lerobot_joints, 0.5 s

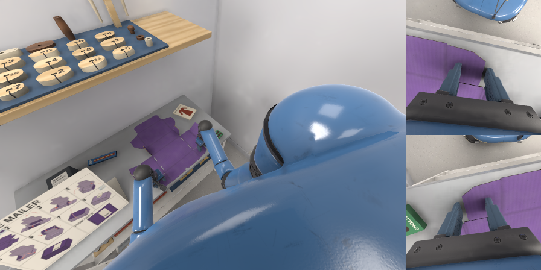R joints 13 2 96 4 -100 -20, 441 -278 855, -1 8 -100, -14 99 8, 46. L joints -24 -3 102 4 -97 33, 391 59 855, 1 -8 -100, -15 99 -8, 46. Torso joints 763. Base. Head -34 57. Camera 87 -39 1676, 45 -30 -84, -56 -83 0
{"right_j1.pos": 12.5, "right_j2.pos": 2.5, "right_j3.pos": 96.1, "right_j4.pos": 4.4, "right_j5.pos": -100.0, "right_j6.pos": -20.0, "right_grip.pos": 49, "left_j1.pos": -24.2, "left_j2.pos": -2.8, "left_j3.pos": 101.9, "left_j4.pos": 4.0, "left_j5.pos": -96.6, "left_j6.pos": 33.1, "left_grip.pos": 49, "t1.pos": 763.2, "forward.pos": 0.0, "left.pos": 0.0, "turn_left.pos": 0.0, "pan.pos": -34.3, "tilt.pos": 57.3}

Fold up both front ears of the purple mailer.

{"right_j1.pos": 10.9, "right_j2.pos": 1.8, "right_j3.pos": 97.5, "right_j4.pos": 4.6, "right_j5.pos": -100.7, "right_j6.pos": -18.8, "right_grip.pos": 48, "left_j1.pos": -25.6, "left_j2.pos": -2.0, "left_j3.pos": 101.7, "left_j4.pos": 4.2, "left_j5.pos": -97.0, "left_j6.pos": 34.5, "left_grip.pos": 48, "t1.pos": 762.8, "forward.pos": 0.1, "left.pos": 0.0, "turn_left.pos": 0.0, "pan.pos": -34.3, "tilt.pos": 57.3}
